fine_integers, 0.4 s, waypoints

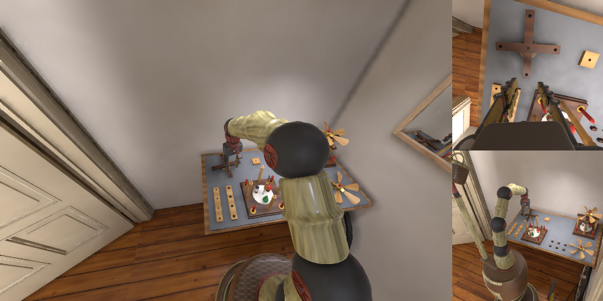R 596 172 132, -1 0 -100, 43 -90 0, 48. Base. Camera 58 195 825, 69 1 -72, 2 -100 0
59625,17193,13230,-30617,-6988,217,4782,0,0,0

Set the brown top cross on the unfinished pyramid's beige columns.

63693,19311,9729,-30887,-5703,44,4785,11,3,0
